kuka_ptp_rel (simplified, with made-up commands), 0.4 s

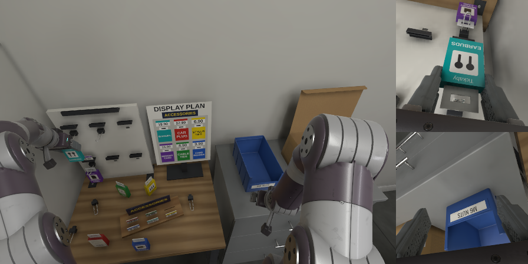R joints 24 1 44 129 -1 -23 0, 338 -312 975, 43 -19 -88, 40 92 0, 94. L joints 28 45 6 70 24 34 -46, 621 423 1074, 50 0 -87, 2 100 1, 55. Torso joints 772. Base. Camera 25 -11 1653, 73 -10 -68, -14 -99 0

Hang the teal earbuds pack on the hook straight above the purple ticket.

R: PTP_REL {A1 0.06, A2 -0.05, A3 0.02, A4 0.06, A5 -0.09, A6 -0.05, A7 0.04}
L: PTP_REL {A1 -1.43, A2 7.02, A3 -3.10, A4 -8.59, A5 -3.32, A6 3.83, A7 4.98}
L: GRIP(52.9)
